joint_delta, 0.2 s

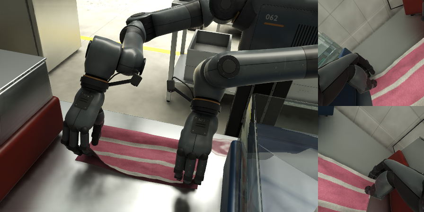R joints 28 69 -21 96 57 -65 28, 641 -428 922, -1 -1 -100, 100 -7 -1, 18, tips 17 29 123, 25 64 124, 6 65 124, -14 65 121. L joints 96 5 -79 48 -124 71 -106, 630 -194 922, 7 0 -100, -99 -7 -7, 16, tips 17 -31 123, 25 -63 125, 6 -63 124, -14 -64 121. Torso joints 598. Camera 1038 -146 1386, -78 -23 -58, -32 94 6

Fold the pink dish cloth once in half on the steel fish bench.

R504531530526533467500508t500494500i501506500m500505500r500505500 L518523534536500541493509t500506500i501494500m500494500r499494500
